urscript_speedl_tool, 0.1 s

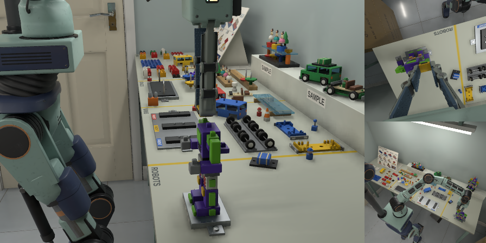R 34 168 619, 0 100 1, -13 -1 99, 29. Base. Camera 349, 0 32 95, 100 1 0

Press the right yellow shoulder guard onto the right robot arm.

speedl(in_tool([0.005, 0.001, 0.022, 0.00, 0.00, 0.00]), a=5)
rq_move(223)
set_base([0.000, 0.000, 0.00])
